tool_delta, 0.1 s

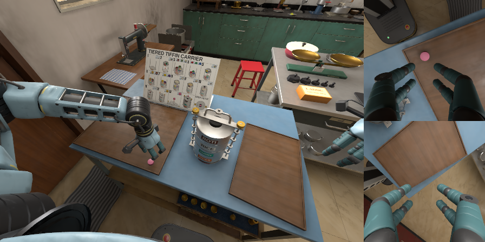R 442 350 197, 0 100 0, 85 0 53, 48, tips 19 -32 131, 19 32 131, -19 33 131, -19 -32 131. L -119 500 287, 2 100 1, -75 1 66, 35, tips 18 25 131, 19 -25 131, -19 -26 131, -19 26 131. Base. Head 16 48. Camera 582, 0 75 67, 100 0 0

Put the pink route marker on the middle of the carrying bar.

R500500500500500500501t500500500i500500500m500501500r500500500 L502503504499501498501t500500500i500500500m500500500r500500500 B500500500
